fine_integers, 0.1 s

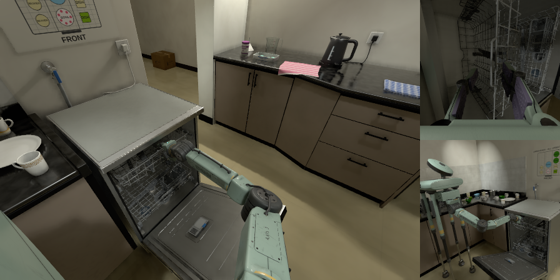R 694 614 719, 23 81 -54, -6 -54 -84, 50. Base. Head 32 39. Camera 229 45 1347, 66 41 -63, 52 -85 0
69401,61405,71868,-21371,2015,-2161,4968,0,0,0,5499,6808

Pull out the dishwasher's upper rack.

69684,62283,71068,-21369,2009,-2168,4971,4,7,1,5486,6814
